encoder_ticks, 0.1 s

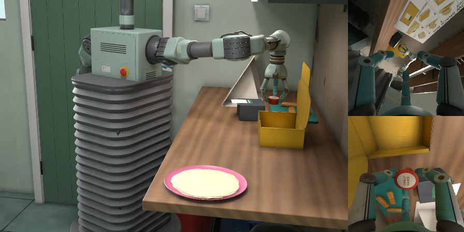R joints 62 109 -62 104 -116 108 62, 245 -617 119, 0 0 -100, 16 99 0, 45, tips 0 -31 146, 27 15 146, -27 15 146. L joints 25 43 -29 130 -93 55 17, 376 35 146, 10 -99 -14, 93 5 35, 58, tips 0 37 146, 32 -19 146, -32 -19 147. Torso joints 297. Base. Camera -1484 -1308 558, 79 55 -28, 57 -82 2
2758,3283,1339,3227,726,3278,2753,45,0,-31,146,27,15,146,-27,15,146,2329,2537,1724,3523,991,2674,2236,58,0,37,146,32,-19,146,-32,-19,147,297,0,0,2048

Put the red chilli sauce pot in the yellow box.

2789,3382,1258,3201,774,3227,2625,31,0,-27,145,21,11,144,-22,12,145,2329,2537,1723,3523,991,2674,2236,58,0,37,146,33,-19,147,-32,-19,147,297,0,0,2048
